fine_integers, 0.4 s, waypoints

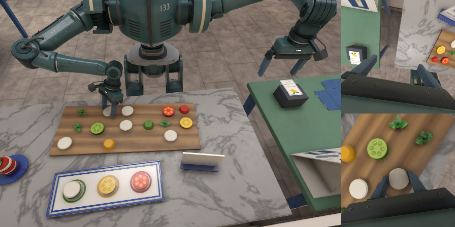R 350 -210 890, 28 -30 -91, -72 -69 1, 55. L 400 448 1149, 0 0 -100, 0 -100 0, 110. Base. Camera 870 27 1585, -57 6 -82, 6 100 3
35015,-21018,89004,26778,-11422,5766,5475,39955,44800,114892,31415,6,4,11000,0,0,0

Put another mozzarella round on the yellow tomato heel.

35514,-21050,91004,26783,-11430,5842,5396,39939,44872,114866,31414,4,-1,11000,-6,26,-2
